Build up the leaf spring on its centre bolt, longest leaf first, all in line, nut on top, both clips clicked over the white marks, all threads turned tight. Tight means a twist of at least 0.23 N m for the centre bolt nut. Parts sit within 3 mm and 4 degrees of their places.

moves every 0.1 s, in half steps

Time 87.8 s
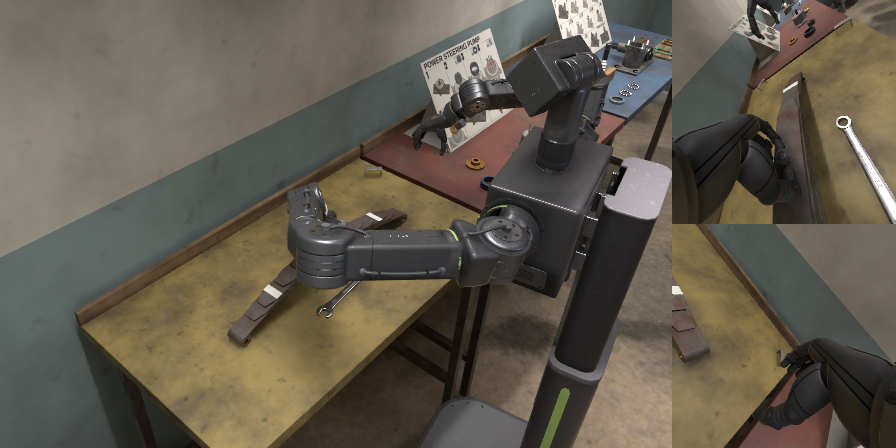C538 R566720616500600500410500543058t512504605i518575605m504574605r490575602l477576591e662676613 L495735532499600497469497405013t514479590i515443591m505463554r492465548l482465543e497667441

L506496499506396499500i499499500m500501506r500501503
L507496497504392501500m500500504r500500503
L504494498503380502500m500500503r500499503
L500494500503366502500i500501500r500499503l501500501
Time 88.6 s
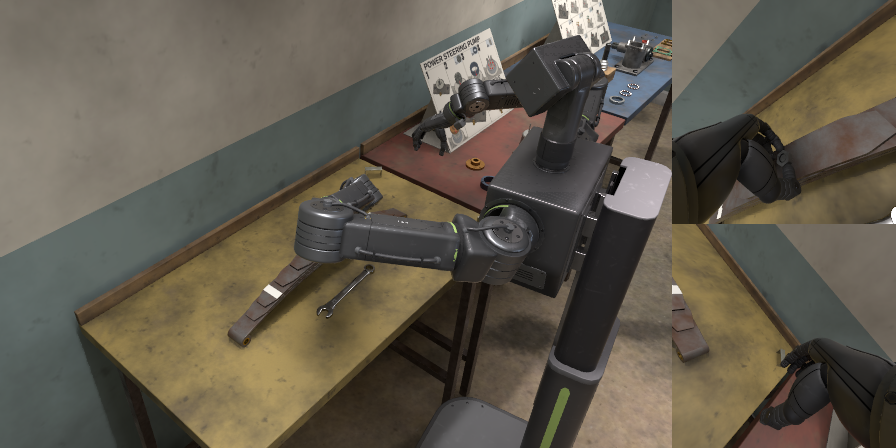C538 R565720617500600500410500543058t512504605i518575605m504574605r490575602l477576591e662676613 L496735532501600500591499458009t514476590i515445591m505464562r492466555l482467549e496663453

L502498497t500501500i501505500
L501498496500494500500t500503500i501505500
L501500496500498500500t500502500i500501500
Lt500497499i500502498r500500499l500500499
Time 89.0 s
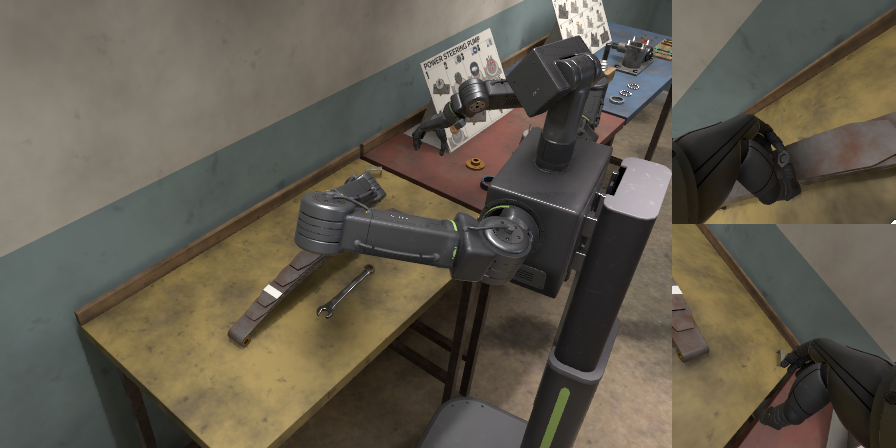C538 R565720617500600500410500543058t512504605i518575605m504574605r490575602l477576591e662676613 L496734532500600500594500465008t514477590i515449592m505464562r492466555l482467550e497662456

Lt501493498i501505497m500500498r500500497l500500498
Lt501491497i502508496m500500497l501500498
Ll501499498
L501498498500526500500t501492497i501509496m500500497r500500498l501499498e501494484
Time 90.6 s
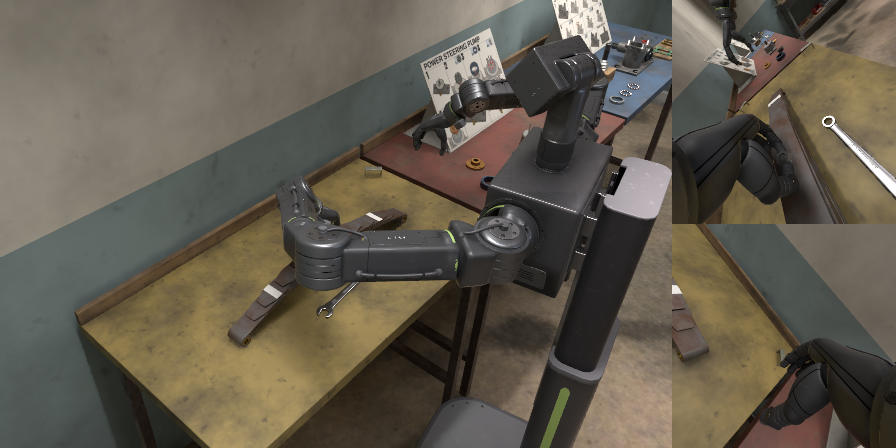C538 R566720617500600500410500543058t512504605i518575605m504574605r490575602l477576591e662676613 L496735533499600498442498418005t515474590i515449591m506462553r492465547l482465543e496674447

L505498496504568498500t500501500i499500500m500501501r501501501
L502498497501492498500t500501500i499499500e499496497
L501498496499424502500t500502500i500498500e504476450
L501498496499384502500t500502500i500498499
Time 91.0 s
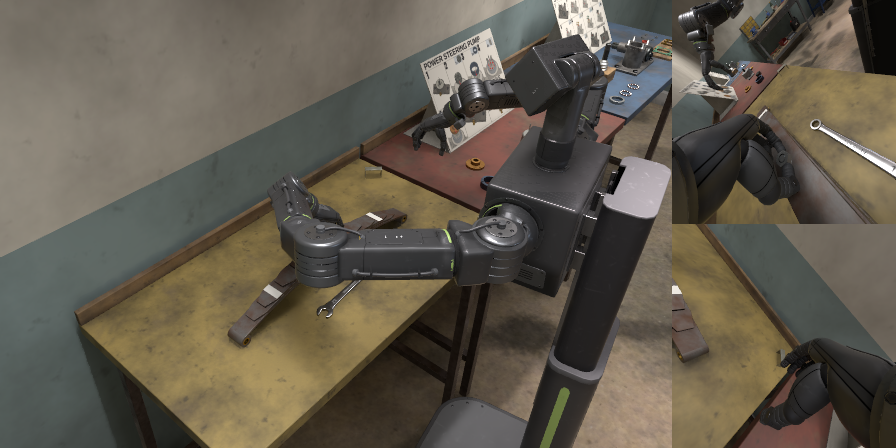C538 R565720617500600500410500543058t512504605i518575605m504574605r490575602l477576591e662676613 L496735532500600499426499433008t514475590i515447592m506463554r492465548l482465543e496675449

L501498496502368501500t499504500i499495499e512438434
L499498497503372499500i499495500m500500504r499500503l500502502
L501496498506384499500t500502500i499496500m500500505r499501503l500501504e512428482
L504496498506394499500m500500505
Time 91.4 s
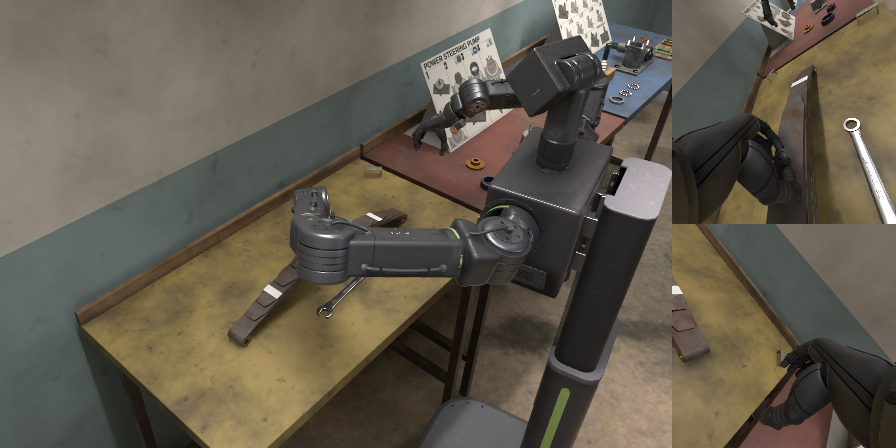C538 R565720616500600500410500543058t512504605i518575605m504574605r490575602l477576591e662676613 L495735532499600497491497400014t514479590i514442591m506463557r492466550l482467545e497664441

L506496499504394501500i500501500m500500505r500500502l500500502
L503496499504382501500i500501500r500500502l500500501
L500494500503370502500l500500501
L497494501505358503500r500500502l500500501e489518572
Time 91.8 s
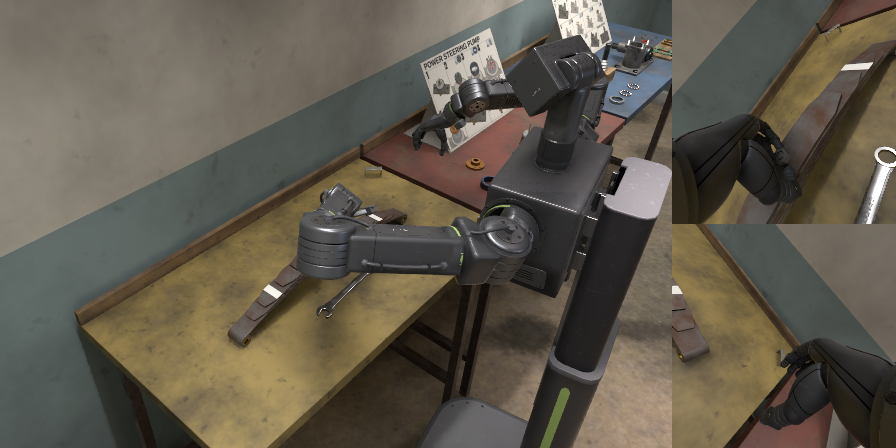C538 R565720616500600500410500543058t512504605i518575605m504574605r490575602l477576591e662676613 L496735531502600498555497417014t514479590i514442591m506463562r492466553l482467547e497664442

L499494502504370505500t500496500i500504500r500500503l501501503e493498591
L502494501501408506500t500495500i500505500e498484580
L503496499499450504500
L502498497i500505500
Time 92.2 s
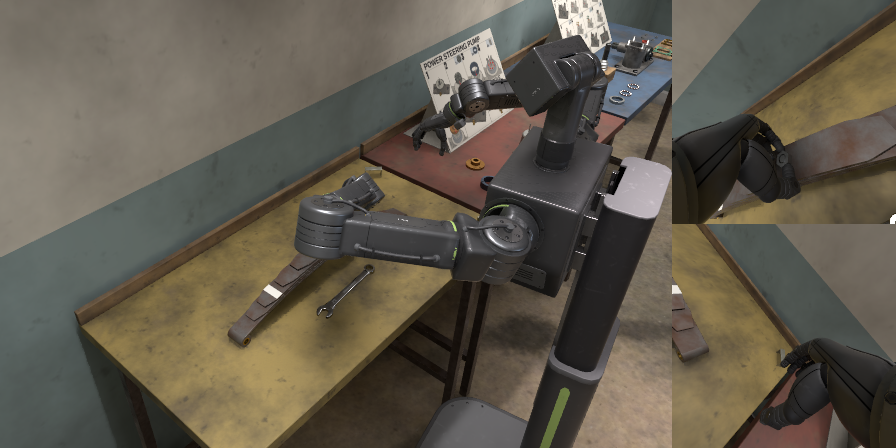C538 R565720617500600500410500543058t512504605i518575605m504574605r490575602l477576591e662676613 L496735532501600500592499460009t514476590i515446592m506463562r492466555l482468550e496663454

Lt500503500i501505500
L501500496500498500500i500503500
Lt500499499i500502498r500500499
Lt501493498i501505497m500500498r500500497l500500498
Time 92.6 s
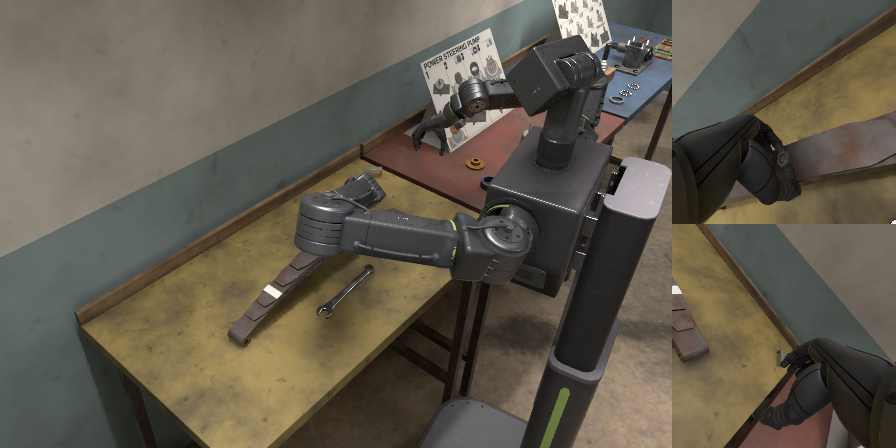C538 R565720617500600500410500543058t512504605i518575605m504574605r490575602l477576591e662676613 L496735532500600500594500465009t514477590i515449592m506463562r492466556l482468550e496663456

L502498497t501490497i502508496m500500497
L501498498500526500500l501500498e502490482
L501498498500574500500t501492497i501509496m500500497r500500498l501500498
L501498498500616500500i501509496r500500498e507490421
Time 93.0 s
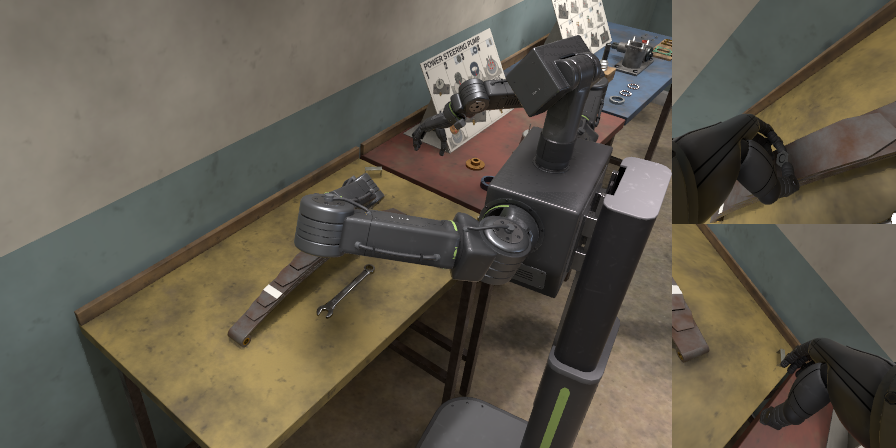C538 R565720617500600500410500543058t512504605i518575605m504574605r490575602l477576591e662676613 L496735532501600499587499451005t514474590i516450591m506463559r492466553l483468548e497662452

L502500497500640500500m500500497r500500498l500500498e511480426
L502500497503638499500r500500498l500500498
L504498498504620501500
L500496500506600499500m500500498r500500498l500499498e502504487
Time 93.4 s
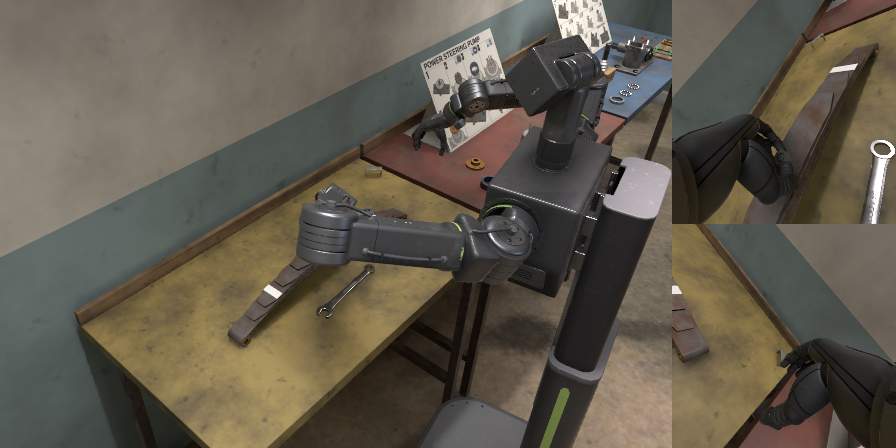C538 R565720617500600500410500543058t512504605i518575605m504574605r490575602l477576591e662676613 L496735532501600497527497404004t514473589i515449591m506463556r492466550l482467545e498657443

L500496500504592501500e492562480
L501498498503602499500
L502498497504618498500m500499498r500499499l500499499
L502498497502634497500
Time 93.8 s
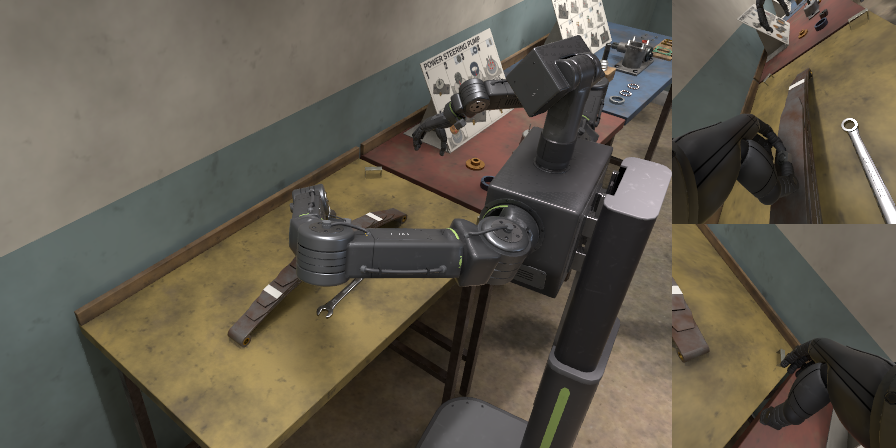C538 R566720616500600500410500543058t512504605i518575605m504574605r490575602l477576591e662676613 L496735532499600498469497405005t515473590i515449592m506463554r492466549l482466544e497668442

L504498498503640495500t500494498i501508496e489560579
L504498498505614496500t500498499i500504498m500500501
L504498498504568498500t500501500i501500500m500501501r500501501l500501501
L502498497503494499500t500501500i500499500
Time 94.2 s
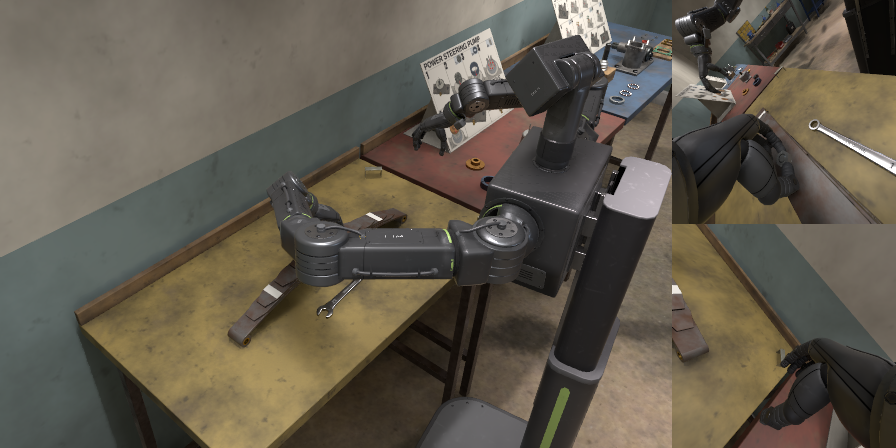C538 R565720617500600500410500543058t512504605i518575605m504574605r490575602l477576591e662676613 L496735533500600500419500441006t515474590i515449592m506462553r492466548l482466543e495676452

L501498496499426502500t500502500i500498500e504480450
L501498496499384502500t500502500i500498500
L499498497500368500500t499505500i499495500m500500501e512432438
L499498497503372499500t499503500i499495499m500500504r500500502l500500502
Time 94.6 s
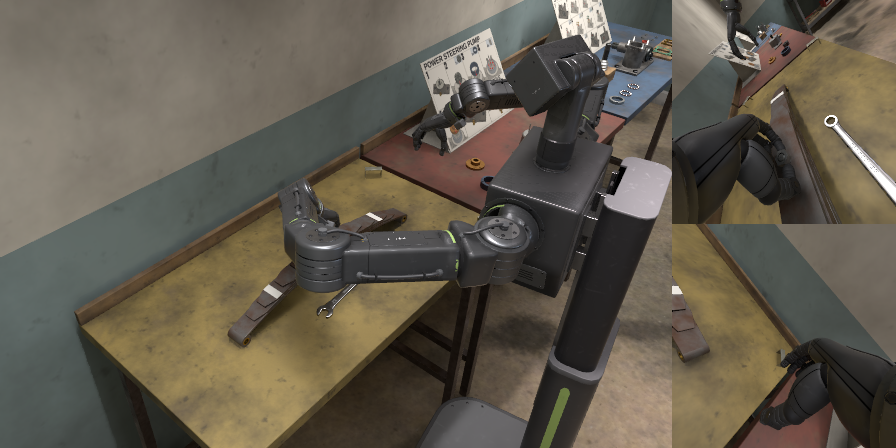C538 R566720616500600500410500543058t512504605i518575605m504574605r490575602l477576591e662676613 L496735532499600498456497410011t514477590i515445592m506463554r492467549l482467544e496671443

L501498498506386499500i499496499m500500505r500499504l500500503e513424484
L504496498506396499500m500500505l501501503
L507496497503398499500i500500501m500500505r500500503l501501502
L504496498504386501500i500501500l501501502
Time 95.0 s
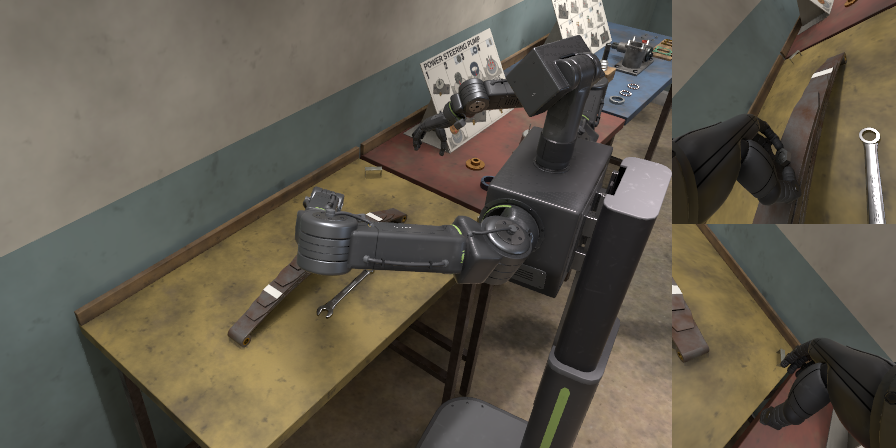C538 R565720617500600500410500543058t512504605i518575605m504574605r490575602l477576591e662676613 L496735532501600498520498402014t514479590i514441591m506463560r492466553l482468548e498661441

L500494500503372502500i500501500r500500502
L497494501504360505500l500500501
L499494502504366505500t501497500i500504500l500499501e491506590
L502496501502402504500t501495500i501505500e496490579
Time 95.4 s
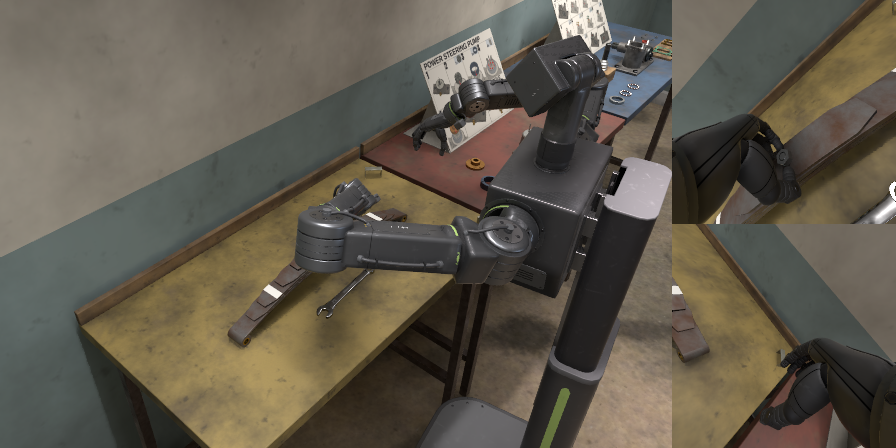C538 R565720616500600500410500543058t512504605i518575605m504574605r490575602l477576591e662676613 L496735532502600499577498436014t514479590i514442591m506463562r492466555l482468549e496664449

L501498498499444504500e501480556
L502498497i500505500
Lt500503500i500505500
hold
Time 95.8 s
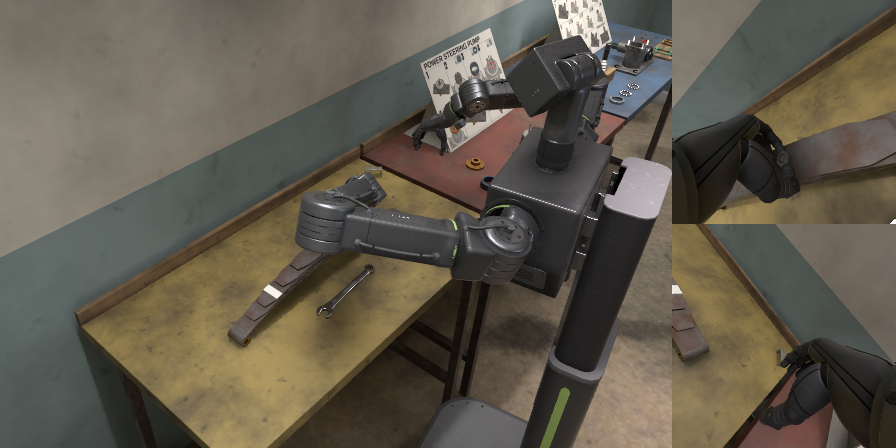C538 R566720617500600500410500543058t512504605i518575605m504574605r490575602l477576591e662676613 L496735532500600500594500465007t514476590i515448592m506463562r492466555l482467550e497662456

L501500496500500500500t500499499i500502498
L502500497t500494498i501505497m500500498r500500498l500500498
Lt501490497i502507496m500500497
L502498497500522500500r500500497
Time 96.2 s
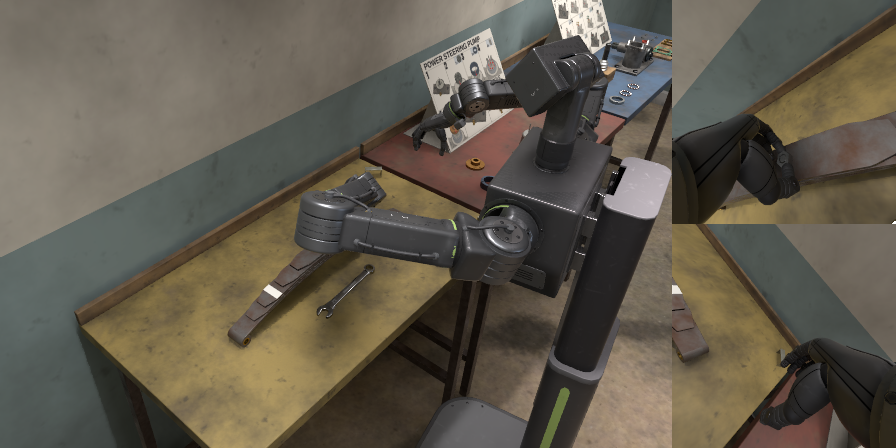C538 R565720617500600500410500543058t512504605i518575605m504574605r490575602l477576591e662676613 L496735532500600500594500465006t514475590i515449591m506463560r492466554l482467548e497662456

L501500498500568500500t501492497i501509495m500500497l501500498e502494446
L501500498500612500500t501492497r500500498
L502500497501638498500i501509496m500500497r499500498l501500498e511478421
L504500498501640498500r499500498l500500498
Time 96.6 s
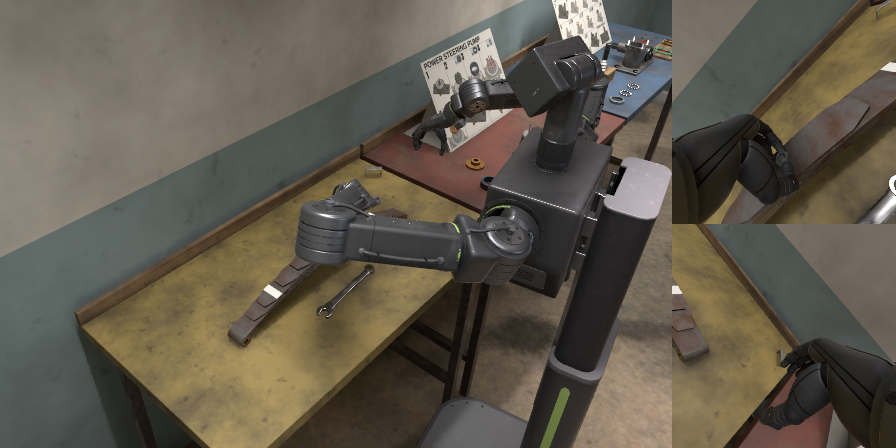C538 R565720616500600500410500543058t512504605i518575605m504574605r490575602l477576591e662676613 L496735532501600498564498423004t515473589i515449591m506463557r492466551l483467546e497660446

L502498497503622499500m500500497r500500498
L500496500504604501500e502502487
L500496500506594502500m500500498r500499498l500499499e492556476
L500498500504602501500
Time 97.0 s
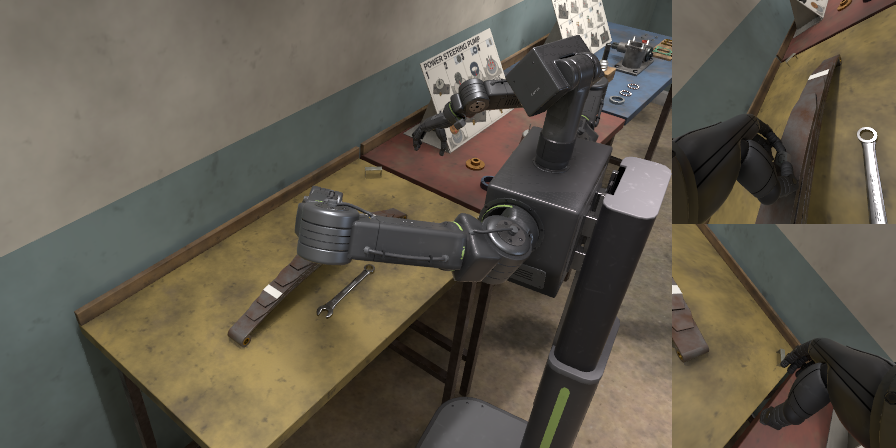C538 R565720617500600500410500543058t512504605i518575605m504574605r490575602l477576591e662676613 L496735532500600497509497400005t514473589i515449591m506463554r492466549l482467545e498659442

L501498498504616498500
L502498497502632497500i502510495m500499499r500499499l500499499
L504498498503640495500t501494498i502509496
L504498498505616496500t500497499i501504498
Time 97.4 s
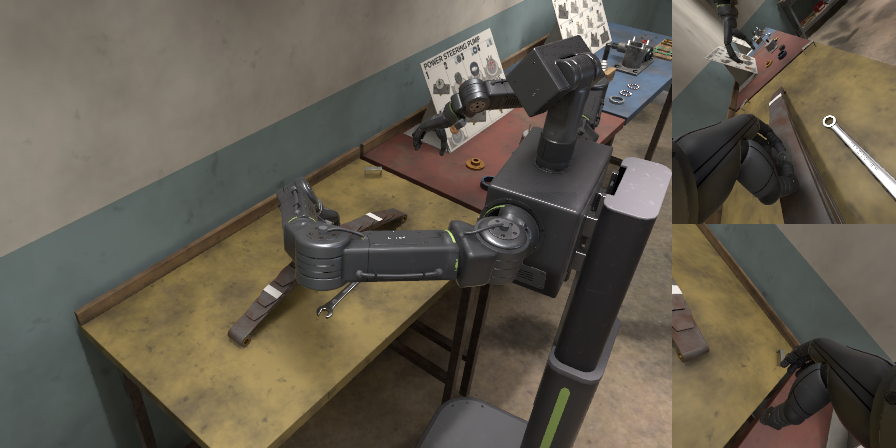C538 R566720617500600500410500543058t512504605i518575605m504574605r490575602l477576591e662676613 L496735533499600498436498424005t515474590i515449592m506462553r492465548l482465543e496674447

L504498498504574498500t500501500i499500500m500501501r500501500l500501501
L502498497501502498500i500499500e499500502
L501500496500432500500t500502500i500498500e504478454
L499500494499386502500t500502500i500498499
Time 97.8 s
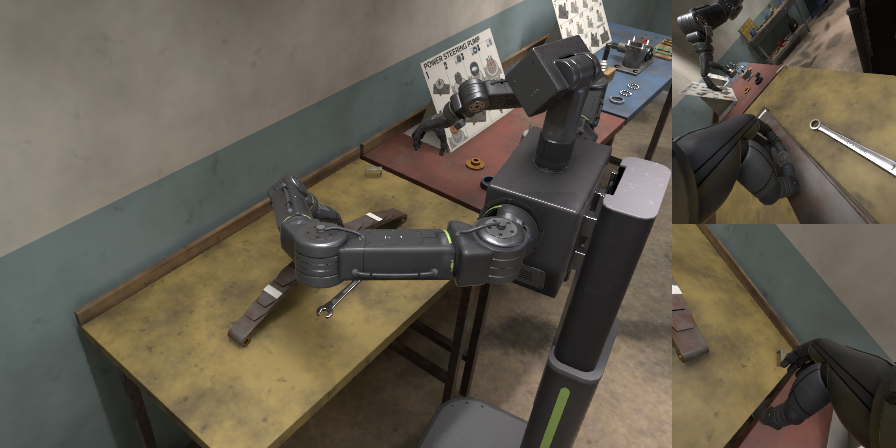C538 R565720617500600500410500543058t512504605i518575605m504574605r490575602l477576591e662676613 L496735533500600499425500434007t515475590i515447592m506463554r492466548l482466544e496675449

L501498496500370500500t499504500i499496499e511436436
L499496497503372499500i499496500
L501496498504384501500t499501500i499497500e514418483
L504496498504394501500r500500501e509448497
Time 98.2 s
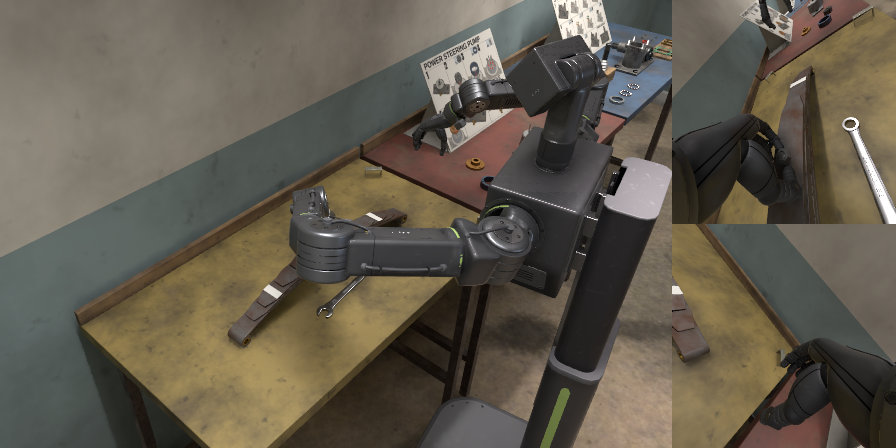C538 R565720616500600500410500543058t512504605i518575605m504574605r490575602l477576591e662676613 L495735532499600498481497402013t514479590i514443591m506463554r492466548l482466544e497664441

L507496497503396499500i500499500m500500503r500500502l500500501
L503496499504386501500m500500504r500500503
L500496500503374502500m500500504r500500503l500500501e491520532
L497494501504362505500m500500503r500500503l500500501
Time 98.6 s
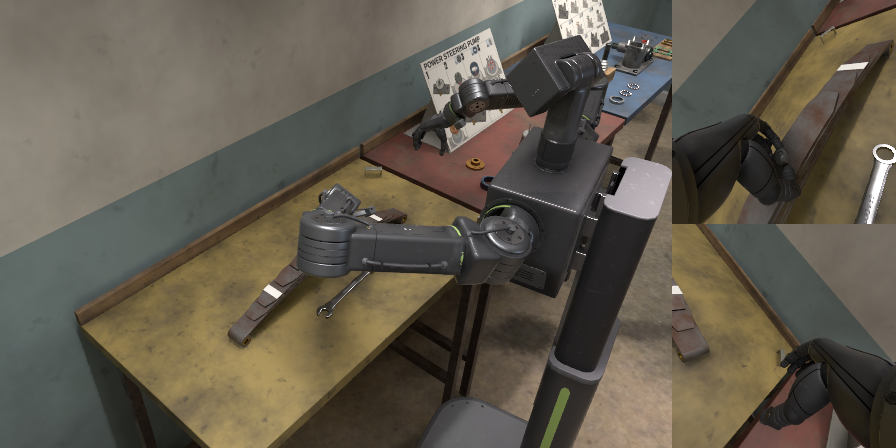C538 R565720616500600500410500543058t512504605i518575605m504574605r490575602l477576591e662676613 L496735531501600497543497410013t514478590i514442591m506463557r492466550l482466545e497663443

L499494502504364505500t501497500i500503500m499500505r500500505l501501505e491504590
L502494501504400505500t501496500i501505500e497492582
L503496499502442504500e502482559
L502498497499474502500t500497500i500505500m500500501
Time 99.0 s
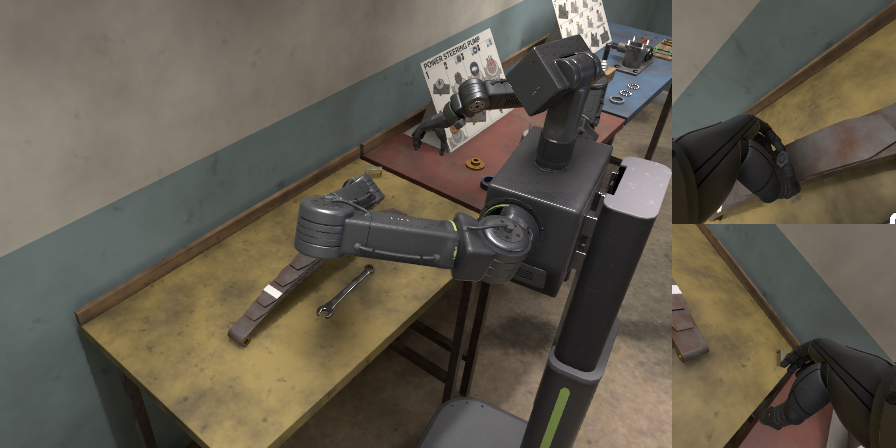C538 R565720617500600500410500543058t512504605i518575605m504574605r490575602l477576591e662676613 L496735532501600501592500461008t514476590i515446591m505464562r492466556l482468550e496663454

Lt500503500i500505500
Li500505500
Lt500499499i500502499r500500499
Lt500494498i501504497m500500498r500500498l500500498
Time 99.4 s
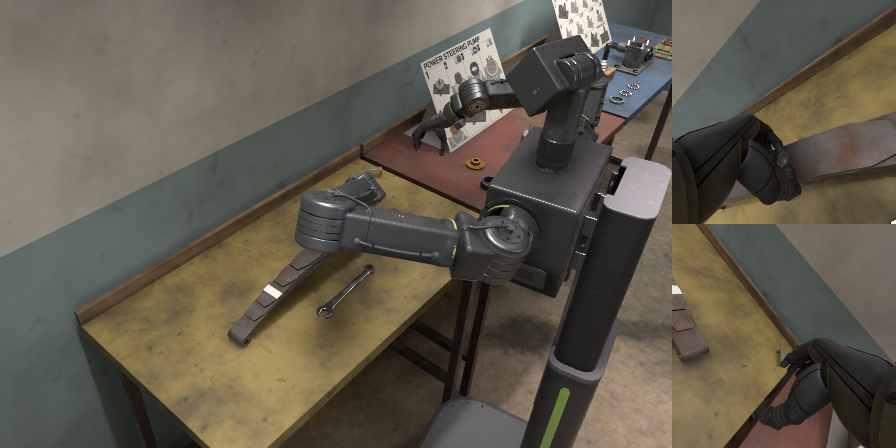C538 R565720617500600500410500543058t512504605i518575605m504574605r490575602l477576591e662676613 L496735532500600500594500465008t514478590i515449592m505464562r492466556l482468550e497662456

Lt501490497i502507495m500500497r500500497
L502500497500532500500t501492497l501500498
L501500498500578500500t501492497i501509496m500500497r500500498l501500498e502496439
L501500498500620500500r500500498
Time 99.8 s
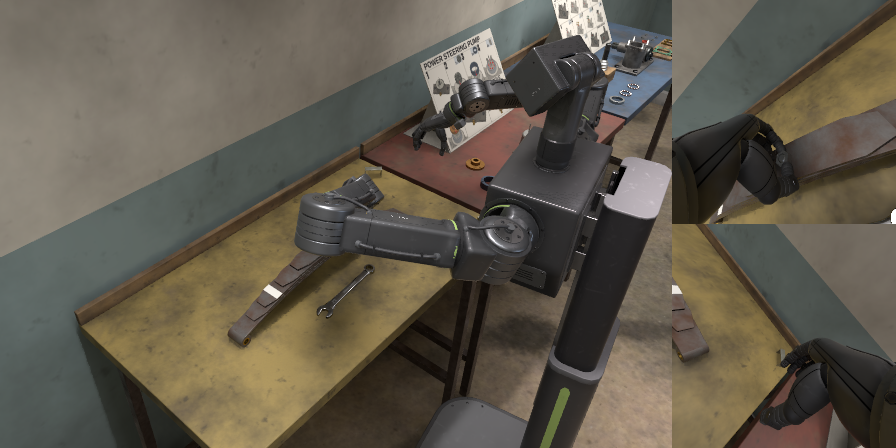C538 R565720617500600500410500543058t512504605i518575605m504574605r490575602l477576591e662676613 L496735532501600499590499456005t514474589i516449591m505464560r492466553l483468548e497662452

L502500497500642500500m500500497r500500498l500500498e511478428
L502498497503636499500r500500498l500500498
L501498498506616499500
L500496500507598500500t501494498m500500497r500500498l500499498e502502487
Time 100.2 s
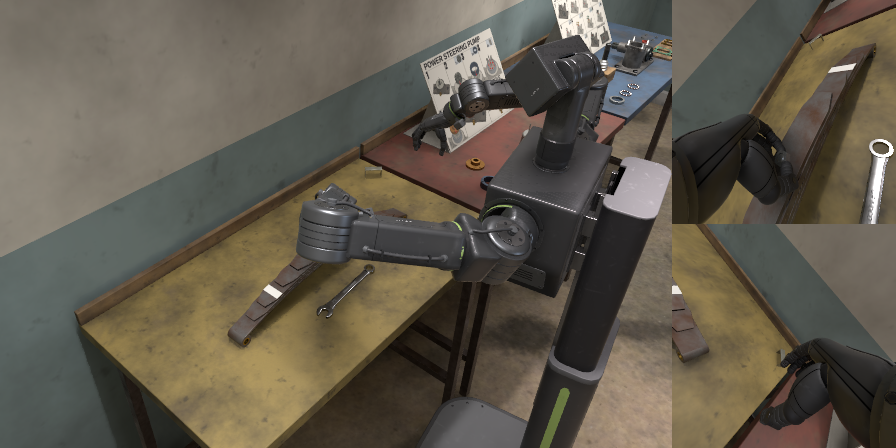C538 R565720617500600500410500543058t512504605i518575605m504574605r490575602l477576591e662676613 L496735532501600497526497404004t514473589i515449591m505464556r492466550l483467545e499657444

L500496500506590502500e492560480
L500498500504602501500r499500498
L499498497503616499500
L502498497502632497500t501492497m500499499r500499499l500499499
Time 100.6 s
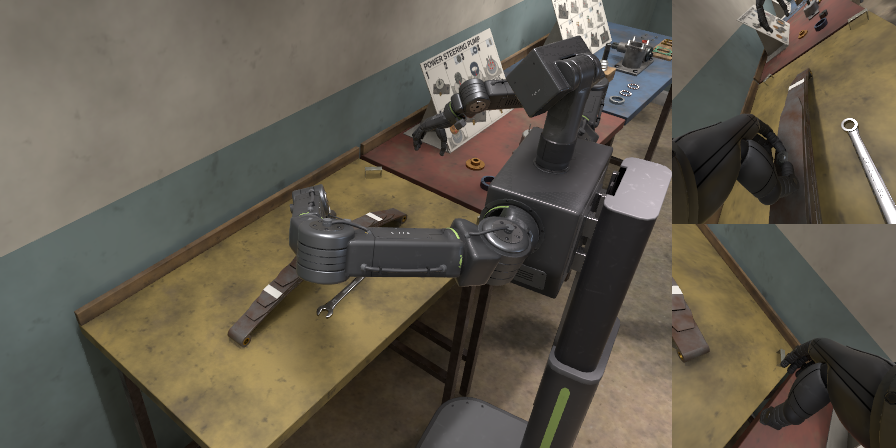C538 R566720616500600500410500543058t512504605i518575605m504574605r490575602l477576591e662676613 L496735532499600498469498405004t515474590i515449591m505464554r491466548l482466544e497668442

L504498498502640497500t500494498i501507497r500499499
L504498498503614495500t500498499i501503499e493540577
L504498498502568497500t500501500i500500499m500501501r500501501l500501501
L502498497501494498500t500501500i500499500r500501501
